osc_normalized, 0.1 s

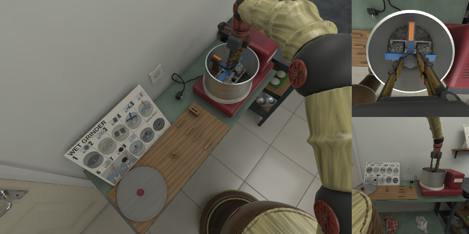R 671 -427 237, 0 0 -100, 24 -97 0, 41. Base. Camera 345 84 951, 36 -18 -91, -63 -77 -10

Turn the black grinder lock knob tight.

[-0.001, 0.002, 0.002, 0.000, 0.000, 0.000, 0.10, 0.000, 0.000, 0.000]
